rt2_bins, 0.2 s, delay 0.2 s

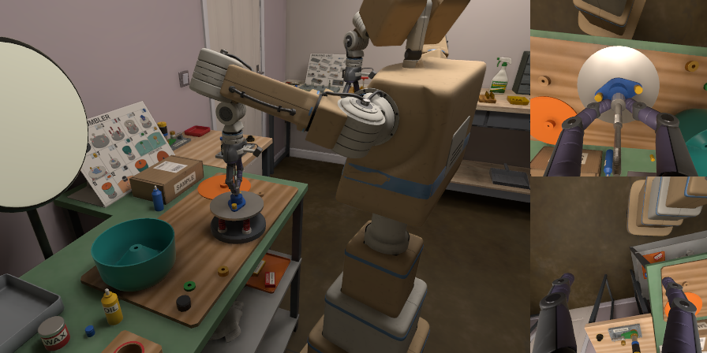R 317 -351 1156, 0 0 -100, 0 100 0, 126, tips 0 -74 146, 0 74 147. L 409 212 1013, 0 0 -100, -38 93 0, 16, tips 0 16 146, 0 -16 146. Base. Camera -222 863 1495, 56 -70 -45, -79 -62 -1

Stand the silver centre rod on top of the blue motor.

0 128 128 128 128 128 128 0 128 128 128 128 128 128 128 128 128 128 128 128 253 128 128 128 128 128 128 128 128 128
